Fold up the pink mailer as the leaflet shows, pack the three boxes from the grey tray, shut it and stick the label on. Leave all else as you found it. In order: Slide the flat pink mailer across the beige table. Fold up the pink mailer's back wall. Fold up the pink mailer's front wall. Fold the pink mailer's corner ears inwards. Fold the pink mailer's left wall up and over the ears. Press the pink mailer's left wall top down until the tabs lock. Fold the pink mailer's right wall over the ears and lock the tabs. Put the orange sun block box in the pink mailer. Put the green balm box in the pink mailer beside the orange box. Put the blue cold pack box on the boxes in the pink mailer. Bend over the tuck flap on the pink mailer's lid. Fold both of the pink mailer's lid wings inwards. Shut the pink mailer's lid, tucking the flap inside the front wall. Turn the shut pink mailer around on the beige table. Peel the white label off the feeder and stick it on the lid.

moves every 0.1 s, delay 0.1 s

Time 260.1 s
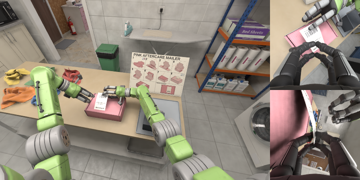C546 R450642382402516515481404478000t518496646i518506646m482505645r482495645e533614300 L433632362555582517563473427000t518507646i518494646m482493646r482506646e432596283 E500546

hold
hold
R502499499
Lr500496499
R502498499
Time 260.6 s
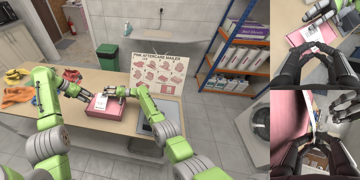C546 R450642382402516515481404478000t518496646i518506646m482505645r482495645e533614300 L433632362555582517563473427000t518507646i518494646m482493646r482506646e432596283 E500546

hold
hold
Li500504498
L508506498
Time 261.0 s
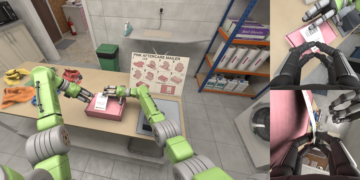C546 R450642382402516515481404478000t518496646i518506646m482505645r482495645e533614301 L433632362555582517563473427000t518507646i518494646m482493646r482506646e432596283 E500546

L520519496t500497499
L528527497
L530527500
L524523502
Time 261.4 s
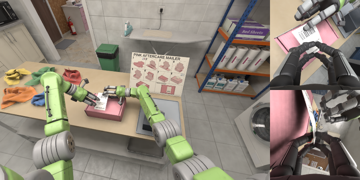C546 R450641382402516515481404478000t518496646i518506646m482505645r482495645e533614301 L441641361555582517563473427000t518507646i518494646m482493646r482506646e436601281 E500546

L515520502
L508516501
L504513499t500498499
L502511498
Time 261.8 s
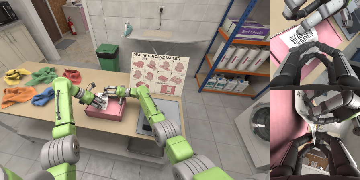C546 R450642382402516514481404478000t518495646i518506646m482505645r482495645e533614301 L447649363555582517563473427000t518507646i518494646m482495644r482507646e439607280 E500546

Lr500496498
R501498500i500469480 Li500503499
Lr500496498
Lm500501501
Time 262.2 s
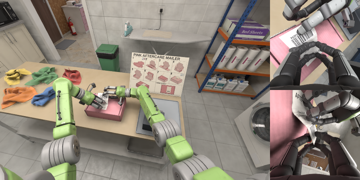C546 R450642382402516515481404478000t518495646i518505646m482505645r482495645e533614301 L447649363555582518563474427000t518507646i518494646m482495644r482507646e439607280 E500546

Rt500512494i500484492m500483492r500517492 Lm500500501
R501497500t500501500i500499500m500499500r500501500
R501497500t500499500i500501500m500501500r500499500 Lr500496499
R501497500t500499499i500502499m500501499r500499499
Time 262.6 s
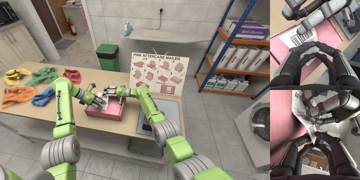C546 R450641382402516515481404478000t518493647i518506646m482507646r482493646e533614301 L447649363554582518563474427000t518507646i518494646m482496643r482508646e439607280 E500546

R501497501t500499499i500502500m500501499r500499499e499495504
R501496504t500499499i500503500m500502500r500498500e499492507 Le500506499
R502496507t500493499i500509500m500508500r500492500
R503495508t500492499i500509501m500509501r500491501 Lm500499501
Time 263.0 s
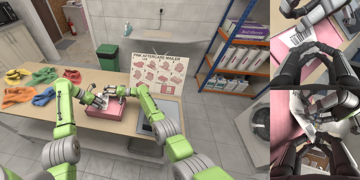C546 R450641384402516514481404478009t519485647i518510646m482510646r482490645e533612303 L447649364555582518563474427000t518507646i518494646m482496643r482508646e439608281 E500546

R503493509t499494499m500508501r500492501
R503492510i500504501
R504490513t498503498 Lr500497499
R504491513t498505498
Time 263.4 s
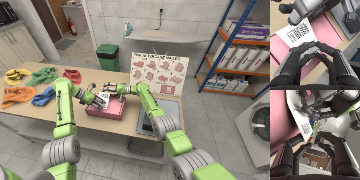C546 R451639387402515514482404478025t519476647i518517647m482517647r482483646e533610305 L447649364554582518563474427000t518507646i518494646m482496643r482508646e439608281 E500546

R503493509t499505498m500501500 Lm500498501
R501498503
R501500500500500500500t500502500
hold
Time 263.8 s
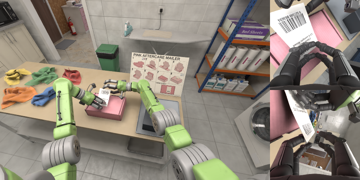C546 R451636390402515515482404478020t518482645i518518647m482518647r482483646e532606309 L447649363555582517563473427000t518507646i518494646m482496643r482508645e439608280 E500546

Rt501501501
hold
Rt501500501
R499500499
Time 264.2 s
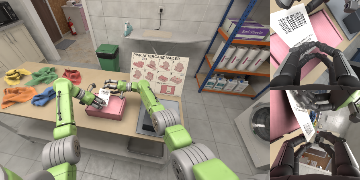C546 R451637390402515515482404478019t518483646i518518647m482518647r482483646e532606309 L447649363555582517563473427000t518507646i518494646m482495643r482508645e439608280 E500546

Rt500500501 Lr500497499
R500500499
hold
Rt500499500
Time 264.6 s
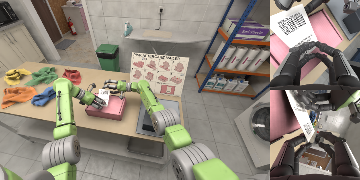C546 R451637390402515515482404478019t519483647i518518647m482518647r482483646e532606309 L447649363555582517563473427000t518507646i518494646m482496643r482508645e439608280 E500546

L501505497
L500499497
L500493496
R500501496 L500488496
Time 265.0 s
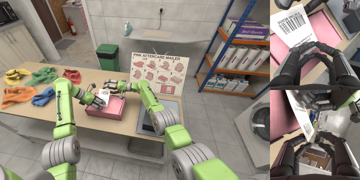C546 R451637390402515515482404478020t519482647i518518647m482518647r482483646e532606309 L447649362555582517563473427000t518507646i518494646m482495644r482508645e439608280 E500546

R501502493 L500485496
R501503491 L501489497m500501500r500497499
R501503492
R501505493t500500499
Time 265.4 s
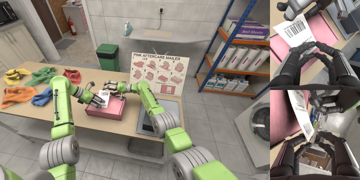C546 R451638388402515515482404478020t519482647i518518647m482518647r482483646e533608307 L447645362555582517563473427000t518507646i518494646m482493645r482507645e439606279 E500546

R501504494 Lm500502500
R500504494
R500504493 Lr500497499
Lm500503499
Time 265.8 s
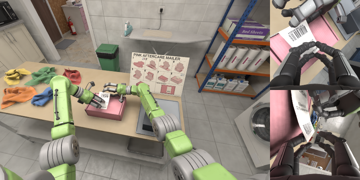C546 R451641385402515515482404478020t519482646i518518647m482518647r482483646e533611304 L447645362555582517563473427000t518507646i518494646m482493645r482507645e439606279 E500546

hold
hold
Rt500500501
hold
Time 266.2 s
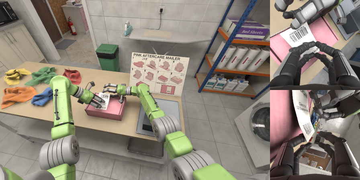C546 R451641385402515515482404478020t519482646i518518647m482518647r482483646e533611304 L447645362555582517563473427000t518507646i518494646m482493645r482507645e439606279 E500546

hold
R502498498t500501500
L502499499r500496499
Lm500503499
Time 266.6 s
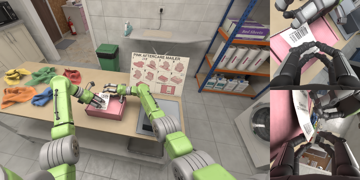C546 R451641385402515515482404478019t519482647i518518647m482518647r482483646e533611304 L447645362555582517563473427000t518507646i518494646m482493645r482507645e439606279 E500546

hold
hold
L501505499
L500511499
L500514500
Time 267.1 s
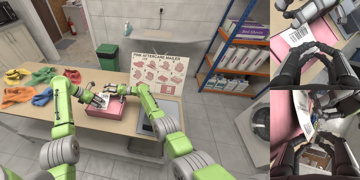C546 R451641385402515515482404478019t519482647i518518647m482518647r482483646e533611304 L447646362555582517563473427000t518507646i518494646m482493645r482506645e439606279 E500546

R501499498t499499500 L500513501
L501510502
R501498499 L503508504
Rt500501499 L503508506r500495499
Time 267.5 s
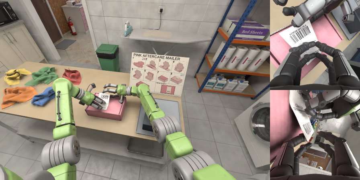C546 R451641385402515515482404478021t518481647i518518647m482518647r482483646e533612304 L447649363555582517563473427000t518507646i518494646m482496644r482508646e438608280 E500546

R500500500t500502499 L503508508m500499501
L503508508
R501500499 L504508507
R501500499 L503510503
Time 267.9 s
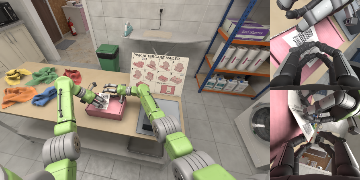C546 R451641385402515515482404478020t518482646i518518647m482518647r482483646e533612304 L447650367555582517563473427000t518507646i518494646m482497643r482510646e438607285 E500546

L502511501
Rt501501500
hold
hold
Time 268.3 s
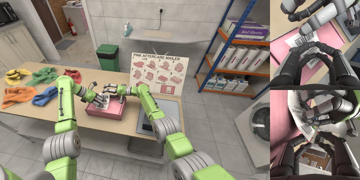C546 R451640385402515515482404478019t518482646i518518647m482518647r482483646e533612305 L447650368555582517563473427000t518507646i518494646m482497643r482511646e438607286 E500546

hold
L503511499
R500501502t500500499
Rt500499500
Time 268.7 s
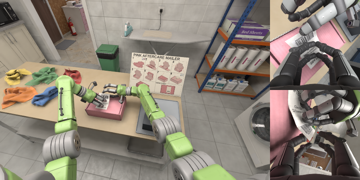C546 R451640385402515515482404478019t519483647i518518647m482518647r482483646e533612305 L447650368555582517563473427000t518507646i518494646m482498643r482511646e438607286 E500546

Lm500499502r500492499
R501500501 Lm500499502
Lm500499502
Lm500499501
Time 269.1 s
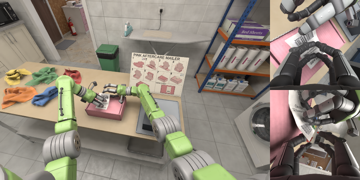C546 R451641386402515515482404478020t519482646i518518647m482518647r482483646e533611305 L447650368554582517563473427000t518507646i518494646m482498643r482511646e438607285 E500546

Rt499500500
R500500501503500500500
R501499502507500499500
R501498504509500498500
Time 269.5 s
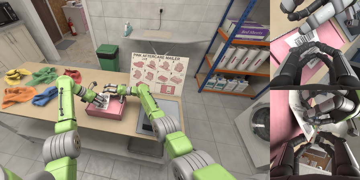C546 R451641386402515515482405476020t518482646i518518647m482518647r482483646e533612305 L447650368554582517563473427000t518507646i518494646m482498643r482511646e438607285 E500546

R501498505509500498500
R501497505509500499500
R501497505509500499500
R502496505510501499500t500502499
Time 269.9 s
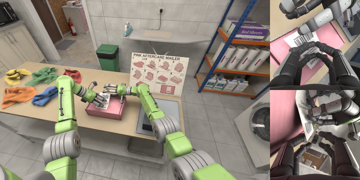C546 R451641387403516516479409464021t519481647i518518647m482518647r482483646e533613305 L447650368555582517563473427000t518507646i518494646m482497643r482510646e438607285 E500546

R502496505510501498500 Lm500499501
R502496506510500498500
R501495506510500499500t499502500
R502495506507501500500
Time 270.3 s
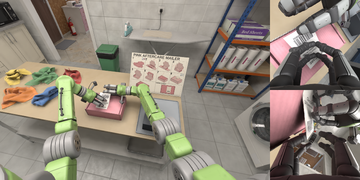C546 R451640388403516519477416450019t519482646i518518647m482518647r482483646e533613304 L448649368555582517563473427000t518507646i518494646m482497644r482509646e438607285 E500546

Rt499500500 Lm500499501
Rt500499500 Lr500494499
hold
hold
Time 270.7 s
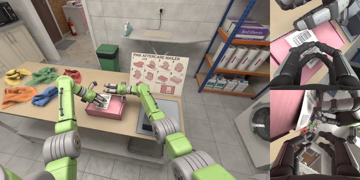C546 R452639389403515520476418447019t518482646i518518647m482518647r482483646e533614304 L447649368555582517563473427000t518507646i518494646m482497643r482509646e438607285 E500546

Lm500498501
hold
R499500499
hold
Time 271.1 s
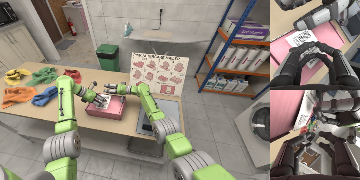C546 R452639389403515520476418447020t518482646i518518647m482518647r482483646e533614304 L447650368555582517563473427000t518507646i518494646m482497643r482509646e438607285 E500546

Lr500495499
hold
hold
R518485497t500495500i500505500m500505500r500495500 L499509505
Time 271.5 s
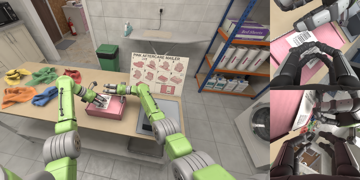C546 R451639388403515520476418447020t518482646i518518647m482518647r482483646e533614304 L447650368555582517563473427000t518507646i518494646m482497643r482509645e438607285 E500546

R536471492498501500500t500490500i500511500m500510500r500489500 L498508512
R545469488493503502500t500485500i500515500m500515500r500485500 L499506517
R547474485488506505500t500483500i500517500m500517500r500482500 L500505519m500499501r500491498
R546478484485507507500t500485500i500516500m500516500r500484500 L502505520r500491498
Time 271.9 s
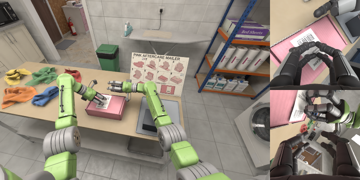C546 R463630386404516522475416452039t518472646i518527647m482527647r482473646e540617297 L447650372555582516563472427000t518507646i518494646m482498643r482512646e437605290 E500546

R545479483484508507500 L504505520r500491498
R545479482483508507500 L504505520
R542481483484507507500 L504505520r500492498
R526488489490504504500 L505505520r500492498
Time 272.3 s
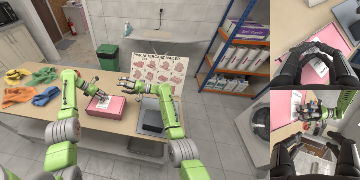C546 R485620378406513532479404479069t518457646i518542647m482542647r482458647e549622280 L448650382555582516563472427000t518507646i518494646m482497644r482510646e435602299 E500546

R509496496 L506505519m500500501
R501500500500500501500 L511505511
L515505499
L512505487
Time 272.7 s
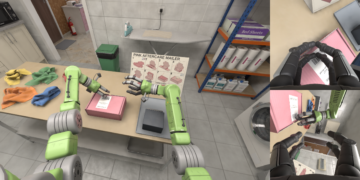C546 R490618376407513534481403485069t518457646i518543647m482542647r482458646e550622279 L450650388555582516563472427000t518507646i518494646m482497644r482509646e436600303 E500546

L507504478e505516480
L502504473r500495498
L498504472m500501500
L496504473m500501500
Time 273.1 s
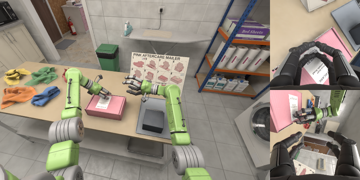C546 R490618376407512534482403484069t518457646i518543647m482542647r482458646e550622278 L452649380554582518563474427000t518507646i518494646m482496644r482508646e438605293 E500546

L495504474m500500501
L496504473m500500501
L496504473m500499500r500496498
L496504473
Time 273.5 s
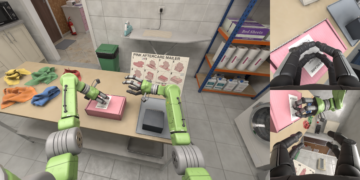C546 R490618376407512534482403484069t518457646i518543647m482542647r482458646e550622278 L451649371554582518564474427000t518507646i518494646m482496644r482508646e439607286 E500546

L496503474
L497497483
L498490493
L499484498
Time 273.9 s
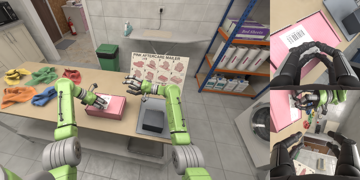C546 R490618376407512534482403484069t518457646i518543647m482542647r482458646e550622279 L449648362555582517563473427000t518507646i518494646m482494644r482507646e440607279 E500546

L499482499m500502500
L500489499
L500495499
hold
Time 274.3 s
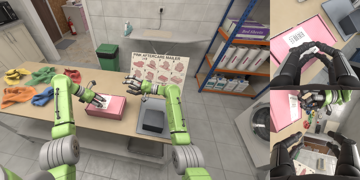C546 R490618376407512534482403484069t518457646i518543647m482542647r482458646e550622278 L449643362555582517563473427000t518507646i518494646m482493645r482507646e439604279 E500546

hold
Lr500496499
hold
R501499498 Lm500503499
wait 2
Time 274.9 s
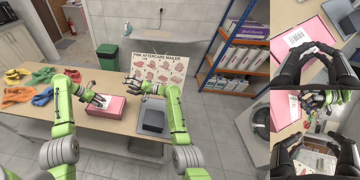C546 R490618376407512534482403484069t518457646i518543647m482542647r482458646e550622278 L449642362555582517563473427000t518507646i518494646m482493645r482506646e439604279 E500546

hold
L489484497t500501500i500500499m500499500r500500499e495495504
L477469495t500514501i500486502m500485502r500514502e489489506
Re500500501 L468466494t500528501i500471502m500470502r500530502e486483507
Re500502501 L464472492t500529500i500469501m500469501r500532501e484480506
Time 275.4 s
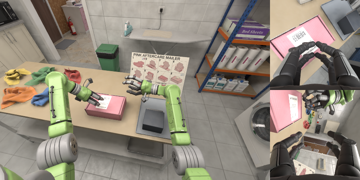C546 R490618376407512534482403484069t518457646i518543647m482542647r482458646e550622278 L442635361555582517563473427013t518516647i518487647m482486647r482513647e436601280 E500546

Re500503501 L461478490t500518499r500522499e482483505
Re500503501 L459482489m500491499r500509499e481486504
Re500503501 L458484488i500497499m500498499e480484504
L457484488
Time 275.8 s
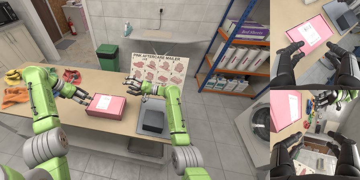C546 R490619376407512534482403484069t518457646i518543647m482542647r482458646e550624278 L426627357555582517563473427062t518539646i518461647m482460647r482540647e428594282 E500546

R501499499 L458484488t500499500r500499500
L462485489m500501500
L476490493
hold
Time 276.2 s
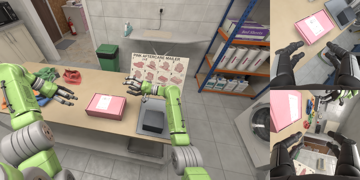C546 R490619376407512534482403484069t518457646i518543647m482542647r482458646e550624278 L408621353555582517563473427062t518539646i518461647m482461646r482539647e421585283 E500546

Li500501500m500501500
hold
hold
hold
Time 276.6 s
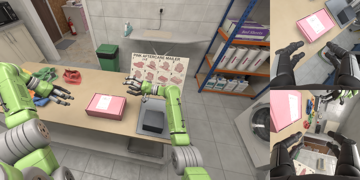C546 R490619376407512534482403484069t518457646i518543647m482542647r482458646e550624278 L408621352555582517563473427061t518539646i518462647m482462646r482539647e420585283 E500546

hold
hold
hold
hold
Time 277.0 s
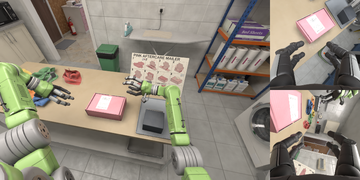C546 R490619376407512534482403484069t518457646i518543647m482542647r482458646e550624278 L408621353555582517563473427061t518539646i518462647m482462646r482539647e421585283 E500546

hold
hold
hold
hold
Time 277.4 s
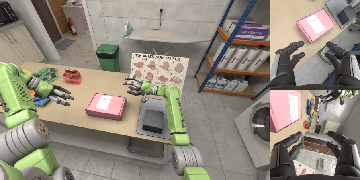C546 R490619376407512534482403484069t518457646i518543647m482542647r482458646e550624278 L408621353555582517563473427061t518539646i518462647m482462646r482539647e420585283 E500546

done
